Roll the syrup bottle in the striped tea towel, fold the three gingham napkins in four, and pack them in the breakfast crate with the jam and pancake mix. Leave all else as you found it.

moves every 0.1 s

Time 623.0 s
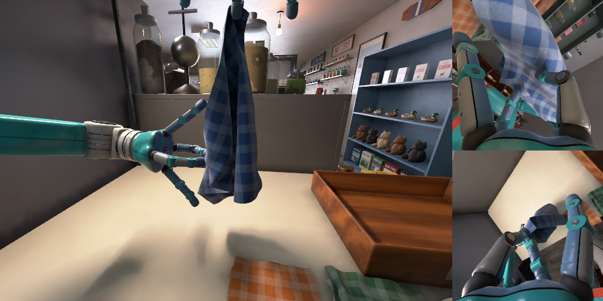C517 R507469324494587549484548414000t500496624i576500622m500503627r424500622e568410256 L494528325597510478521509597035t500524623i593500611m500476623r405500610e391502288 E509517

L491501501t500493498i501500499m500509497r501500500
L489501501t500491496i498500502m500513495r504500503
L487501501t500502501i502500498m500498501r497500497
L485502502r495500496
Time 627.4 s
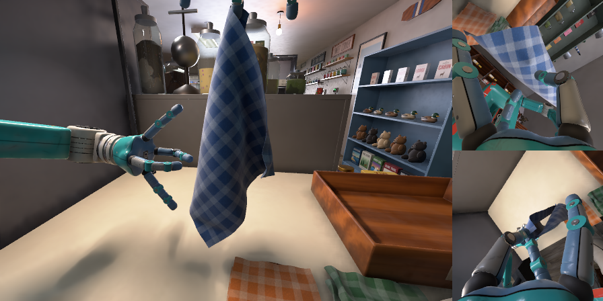C517 R507469324494587549484548414000t500496624i576500622m500503627r424500622e568410256 L484530327597510478521509597033t500524623i596500608m500477623r403500608e387502285 E509517

hold
hold
hold
hold
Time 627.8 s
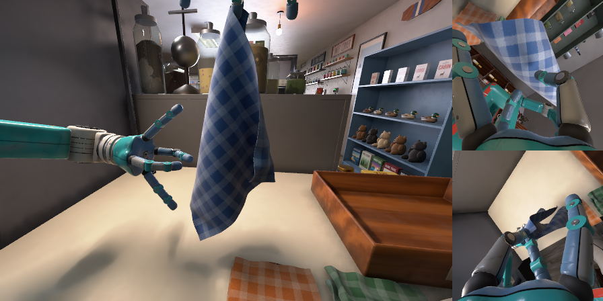C517 R507469324494587549484548414000t500496624i576500622m500503627r424500622e568410256 L484530327597510478521509597033t500524623i596500608m500477623r403500608e387502285 E509517

hold
hold
hold
hold
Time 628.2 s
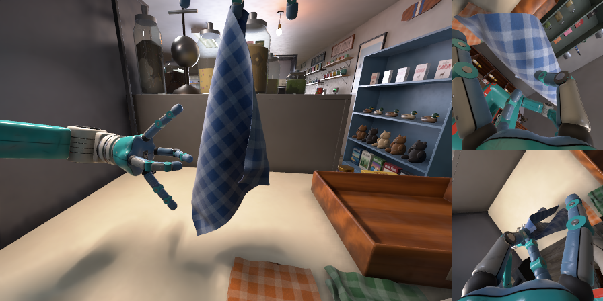C517 R507469324494587549484548414000t500496624i576500622m500503627r424500622e568410256 L484530327597510478521509597033t500524623i596500608m500477623r403500608e387502285 E509517

hold
hold
hold
hold
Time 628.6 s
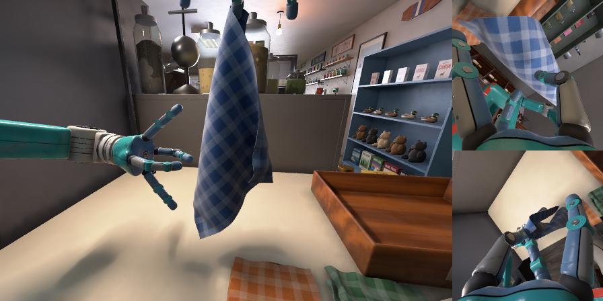C517 R507469324494587549484548414000t500496624i576500622m500503627r424500622e568410256 L484530327597510478521509597033t500524623i596500608m500477623r403500608e387502285 E509517

hold
hold
hold
hold
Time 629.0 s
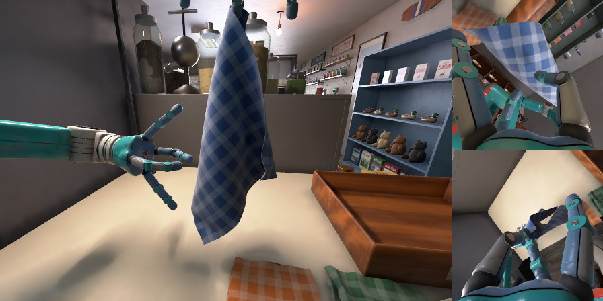C517 R507469324494587549484548414000t500496624i576500622m500503627r424500622e568410256 L484530327597510478521509597033t500524623i596500608m500477623r403500608e387502285 E509517

hold
hold
hold
hold
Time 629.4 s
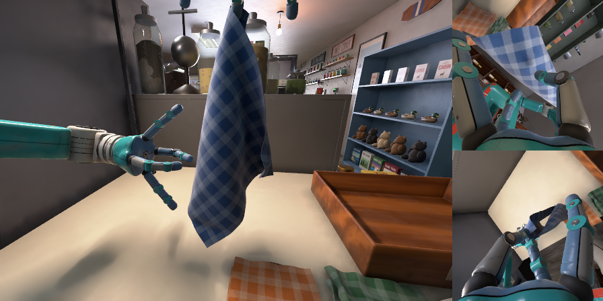C517 R507469324494587549484548414000t500496624i576500622m500503627r424500622e568410256 L484530327597510478521509597033t500524623i596500608m500477623r403500608e387502285 E509517

hold
hold
hold
hold
